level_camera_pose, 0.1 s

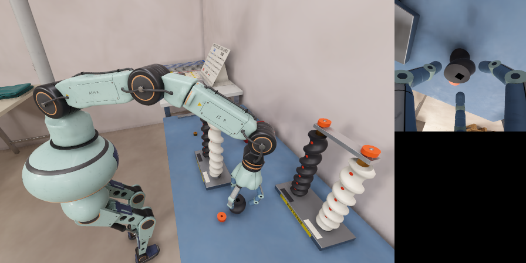R 107 551 387, -21 98 -6, 27 0 -96, 69, tips 0 -43 147, 37 21 147, -37 21 146. Base. Camera 619, -4 56 83, 100 7 0
R527638347479598494527500404069t500500500i500500500m500500500 B500500500

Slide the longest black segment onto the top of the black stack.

R527642347480598494527500404070i501500500
